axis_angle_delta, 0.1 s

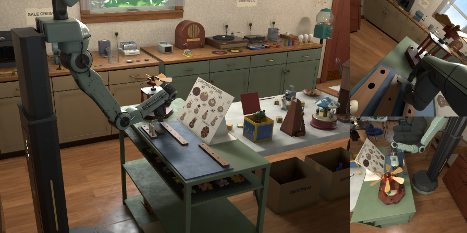R 613 213 846, -1 1 -100, 15 99 1, 1, tips 22 41 129, 25 68 130, 8 54 76, -14 51 68. Base. Camera -416 -1707 1772, 47 79 -38, 86 -51 1

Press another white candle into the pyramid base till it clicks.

position: 0.0 0.0 0.0; rotation: -0.37 -0.92 -0.09 0.2; gripper: 0.0; thumb: 0.1 0.6 -0.2; index: 0.1 -0.6 -0.3; middle: 0.0 0.0 0.0; ring: 0.0 0.0 0.0
base: 0.0 0.0 0.0
